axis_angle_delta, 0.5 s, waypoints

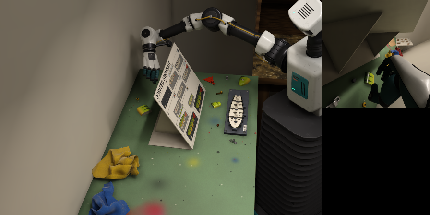R 505 -529 105, 30 9 -95, 27 95 18, 13, tips 17 27 106, 18 67 108, 6 44 74, -10 40 66, -21 39 59. Base. Camera 1288 855 1226, -40 -67 -63, -83 55 -5

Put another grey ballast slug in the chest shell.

position: 0.6 2.2 -7.7; rotation: -0.68 0.66 0.33 8.3; gripper: 1.3; thumb: 0.0 0.0 0.1; index: 0.0 0.0 0.0; middle: 0.0 0.0 0.0; ring: 0.0 0.0 0.0; little: 0.0 0.0 0.0
base: 0.0 0.0 0.0
